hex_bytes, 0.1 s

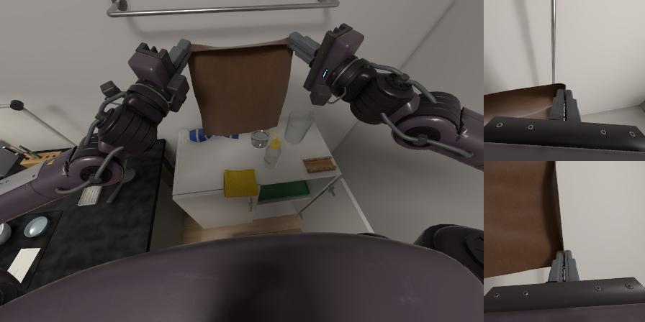R 114 153 406, -60 -13 79, 2 -99 -15, 2. L -118 156 379, 34 -22 91, 3 -97 -24, 2. Base. Camera 1039, 0 84 54, 100 0 0

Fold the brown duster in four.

8517EE84B85682884CFA78717F57E185A8007D4FFF800800800
